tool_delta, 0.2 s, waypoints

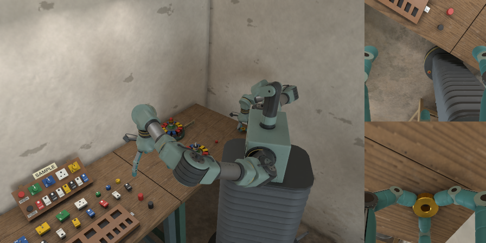R 407 1152 1626, 0 100 0, 72 0 69, 28, tips 0 -22 131, 20 11 131, -19 10 131. L -151 778 874, 0 100 0, -29 0 96, 142, tips 0 82 147, 71 -41 147, -71 -41 147. Base. Camera 1159, -1 55 84, 100 2 0

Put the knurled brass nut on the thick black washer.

R502466469500501476485t500504498i492496496m508496496 L500500500 B500500500
